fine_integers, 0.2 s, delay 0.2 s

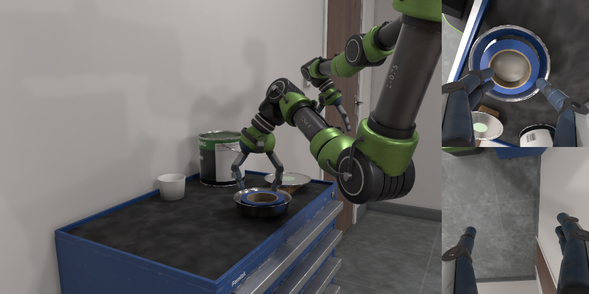R 529 -683 126, 0 0 -100, 100 0 0, 126, tips 0 -75 146, 12 74 147, -12 74 147. L 499 -25 73, 0 0 -100, 88 47 0, 67, tips 0 43 146, 12 -41 147, -12 -41 147. Camera 29 854 382, 54 -82 -20, -84 -55 -3
52861,-68296,12577,-22197,-22192,7,12610,0,-7483,14560,1152,7361,14675,-1151,7361,14675,49872,-2455,7342,16146,26927,-40,6706,0,4273,14607,1151,-4139,14677,-1152,-4147,14694

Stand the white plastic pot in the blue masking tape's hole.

52934,-68317,12539,-22205,-22201,8,12610,0,-7483,14560,1151,7360,14675,-1152,7361,14675,60799,-1606,10339,19053,24996,-28,10150,0,5910,14591,1152,-5927,14666,-1151,-5939,14681
